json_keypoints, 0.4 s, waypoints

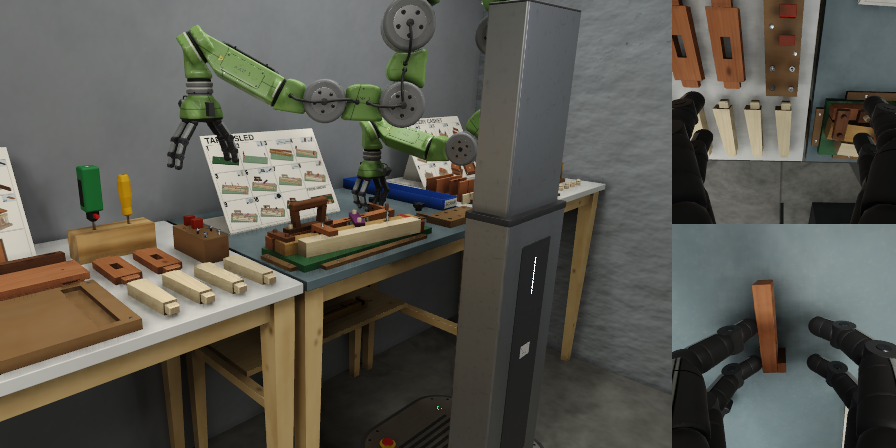R 447 -95 30, 0 0 -100, 13 99 0, 42, tips 18 -29 147, 18 29 147, -18 29 147, -18 -29 147. L 409 528 244, 0 0 -100, 0 -100 0, 126, tips 18 74 147, 18 -74 147, -18 -74 147, -18 74 147. Base. Camera -693 1141 436, 70 -66 -27, -69 -73 1
{"right": {"points": [446.7, -95.6, 149.8, 443.0, -125.9, 29.7, 450.8, -64.7, 29.9], "thumb": [18.5, -29.1, 146.9], "index": [18.4, 28.5, 146.9], "middle": [-18.4, 28.7, 146.6], "ring": [-18.4, -28.6, 146.6]}, "left": {"points": [408.8, 528.7, 363.7, 408.5, 455.2, 243.9, 408.5, 601.3, 243.4], "thumb": [18.4, 74.0, 146.6], "index": [18.4, -74.1, 146.5], "middle": [-18.4, -74.1, 146.5], "ring": [-18.4, 74.1, 146.5]}, "base": [0.0, 0.0, 0.000]}

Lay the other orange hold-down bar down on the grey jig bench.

{"right": {"points": [444.8, -101.0, 149.1, 442.1, -125.8, 28.3, 449.3, -69.0, 30.1], "thumb": [18.5, -25.1, 146.9], "index": [18.4, 25.5, 146.9], "middle": [-18.4, 25.7, 146.6], "ring": [-18.4, -25.6, 146.7]}, "left": {"points": [408.7, 528.9, 363.7, 408.3, 455.4, 243.9, 408.3, 601.5, 243.4]}, "base": [0.1, 0.0, 0.000]}
